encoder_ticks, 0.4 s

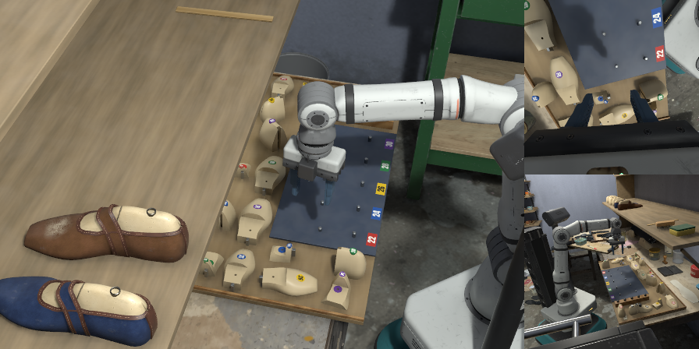R joints -62 5 90 0 85 -68, 272 393 150, -1 0 -100, -77 -63 1, 58. Torso joints 38. Base. Camera -676 995 1293, 64 -33 -70, -46 -89 0
1347,2110,3072,2050,3014,1278,58,38,0,0,2048

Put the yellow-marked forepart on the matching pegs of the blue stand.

1297,2158,3058,2049,2979,817,58,38,0,0,2048
